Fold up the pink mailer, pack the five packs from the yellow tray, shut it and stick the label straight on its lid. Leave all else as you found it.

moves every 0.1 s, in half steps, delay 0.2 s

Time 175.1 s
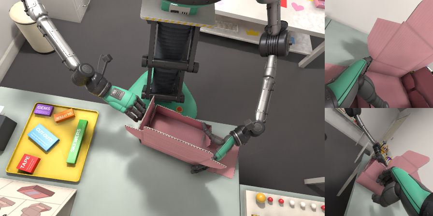C565 R494671325535593487586462466034t515522625i521572625m503571625r488572622l473574609e409601397 L550681296412538527523485596096t518537605i524371610m504359613r484364606l465381590e620633382

R510500496498500490500
R512500495495500488500m500501500
R512500493495500486500
R514500493495500486500
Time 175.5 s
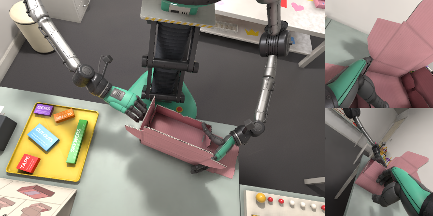C565 R496670324539591485584458466035t515522625i521572625m504572625r488572622l473574609e409603398 L550681296412538527523485596096t518537605i524371610m504359613r484364606l465381590e620633382

R514500493495500486500
R514502493493500486500
R512504493493500486500
R514508493495500486500
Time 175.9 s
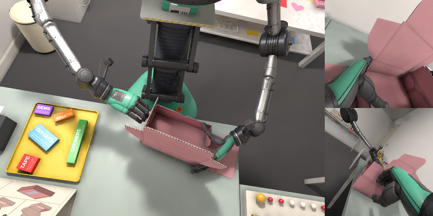C565 R499670323548586482580449468035t515522625i521572625m504571625r488572622l473574609e411608399 L550681296412538527523485596096t518537605i524371610m504359613r484364606l465381590e620633382

R514510493495500488500m500502500
R514514493495500488500
R516516493496500490500
R522516491500500496500
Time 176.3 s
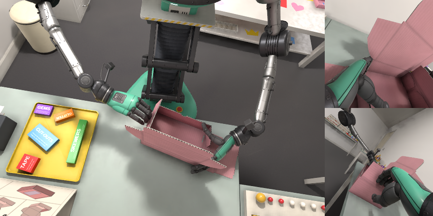C565 R501671322555580478575440471035t515522625i521572625m504572625r488572622l473574609e414614401 L550681296412538527523485596096t518537605i524371610m504359613r484364606l465381590e620633382

R528518491502500506500m500501501
R522516493i500503501
R512510495i500504501
R506506498502500502500i500505501
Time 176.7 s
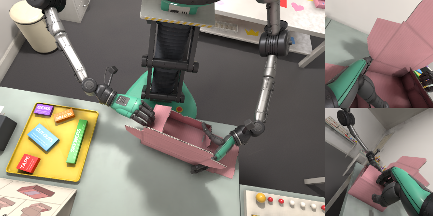C565 R505674320557579478574439471033t515522625i521568624m504572625r488572622l473574609e417618400 L550681296412538527523485596096t518537605i524371610m504359613r484364606l465380590e620633382

hold
Ri500499500
hold
Rm500502502
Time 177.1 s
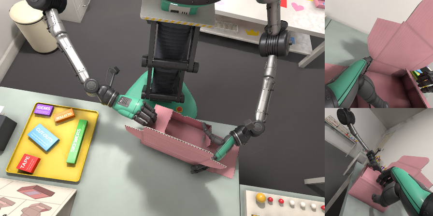C565 R506674320557579478574439471035t515522625i521573626m504571625r488572622l473574609e418618399 L550681296412538527523485596096t518537605i524371610m504359613r484364606l465380590e620633382

R508506498502500506500
R512508497505500512500
R514508495507500514500
R512506495507500514500m500502501
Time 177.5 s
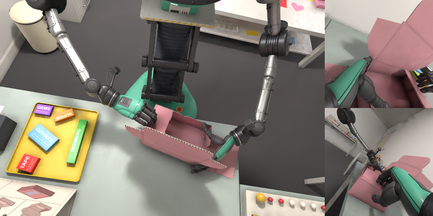C565 R506674320555581478575441470035t515522625i521572626m504572625r488572622l473574609e418618399 L550681296412538527523485596096t518537605i524371610m504359613r484364606l465380590e620633382

R510506496507500516500
R508506496507500516500
R508504496507500514500
R506504498505500514500m500499500
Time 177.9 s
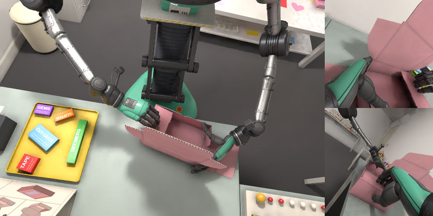C565 R508675319547587482581450468036t515522625i521572626m504574626r488572622l473574609e417615394 L550681296412538527523485596096t518537605i524371610m504359613r484364606l465380590e620633382

R504504498505500514500
R504506498505500514500m500498500
R504506498507500514500m500498499
R504506498507500514500
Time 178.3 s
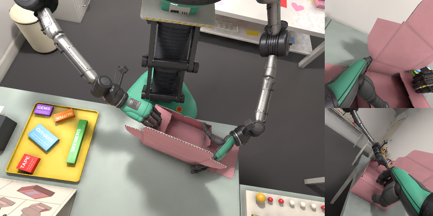C565 R509676319538591485585459466036t515522625i521572626m504574626r488572622l473574609e416610388 L550681296412538527523485596096t518537605i524371610m504359613r484364606l465380590e620633382

R504508498507500514500m500498499
R504508498505500514500
R504508498505500514500
R504510498507500514500
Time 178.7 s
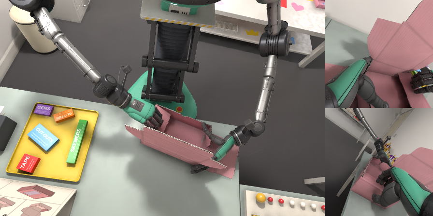C565 R509677319530595489588468465035t515522625i521572626m504572625r488572622l473574609e416606383 L550681296412538527523485596096t518537605i524371610m504359613r484364606l465380590e620633382

R502510498507500514500
R502510498507498514500m499498501
R502510498507498514500
R502512498507500514500
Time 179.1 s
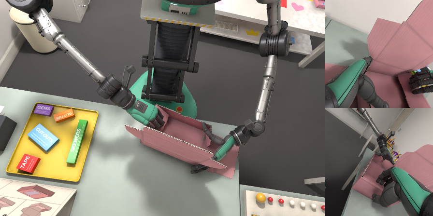C565 R510679319521597492591478464035t515522625i521572626m504572625r488572622l473574609e418603378 L550681296412538527523485596096t518537605i524371610m504359613r484364606l465380590e620633382

R502512498507500514500m500498500e513492477
R502512500507500516500m501498500
R502510498505500516500
R502510498505500514500i500500499
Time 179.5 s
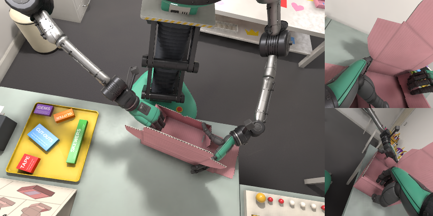C565 R510680319512599496592487464035t515522625i521572626m503572626r488572622l473574609e420602374 L550681296412538527523485596096t518537605i524371610m504359613r484364606l465380590e620633382

R502510498507500514500m500498499
R502508498505500512500m500499499
R502506500502500508500
Ri500500501
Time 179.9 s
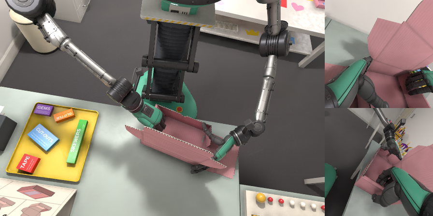C565 R510682319502600500593498464034t515522625i521572625m504571625r488572622l473574609e422601371 L550681296412538527523485596096t518537605i524371610m504359613r484364606l465380590e620633382

R500502500
hold
Rt500504500i500501500m500500501r500497500l500497500
R500504500502500504500t500506500m500501501r500495500l500495500
R498508498504500508500t500506500r500495500l500495500
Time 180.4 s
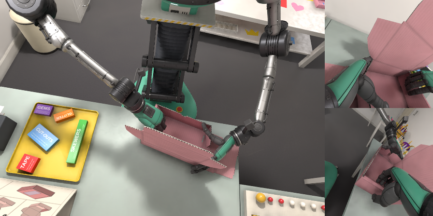C565 R510682319500600500593500464035t515522625i521572626m504572625r488572622l473574609e423601369 L550681296412538527523485596096t518537605i524371610m504359613r484364606l465380590e620633382

R498512498505500512500t500506500r500499500l500495500
R498512498505500512500t500505500r500501500l500495500
R498512500505500512500t500503499i500498500m500498500r500499500l500501500
R498512500505502512500t500506498i500496499m500497499l500502500
